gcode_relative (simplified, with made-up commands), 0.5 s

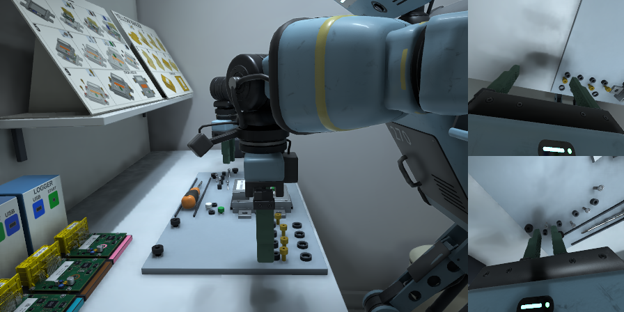R 546 -210 71, 0 -1 -100, 37 93 -1, 21. L 447 327 94, 0 0 -100, 1 -100 0, 101. Base. Camera 451 759 308, 8 -97 -23, -100 -7 -4

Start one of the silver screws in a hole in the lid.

T1 G91 G1 X0.0 Y0.0 Z-11.0
T2 G91 G1 X0.0 Y0.5 Z-0.1
